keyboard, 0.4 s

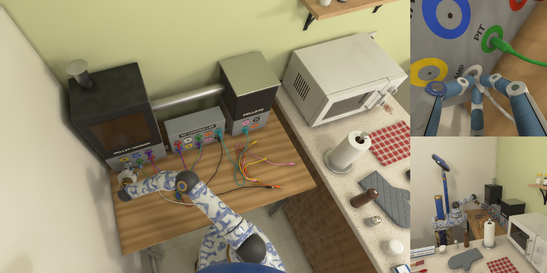R -430 1277 526, -25 64 73, 19 77 -62, 10, tips 0 -15 147, 12 4 146, -10 3 145. Base. Camera 1335, -1 87 49, 100 1 0

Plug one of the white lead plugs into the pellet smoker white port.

> a1 r1 w3 e1 l1 x10
